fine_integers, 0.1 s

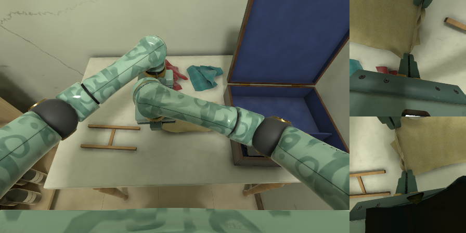R 419 55 63, 24 1 -97, 5 -100 0, 2. L 529 63 64, 1 1 -100, -4 100 1, 2. Base. Head 0 58. Camera 133 0 566, 53 0 -85, 0 -100 0
41921,5527,6340,-31156,-745,-3758,238,52860,6257,6378,-650,31269,104,184,0,0,0,7,10125

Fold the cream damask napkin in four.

41666,6112,5118,-31129,-757,-3770,357,52677,6806,5150,-653,31270,111,335,-4,9,-3,13,10125
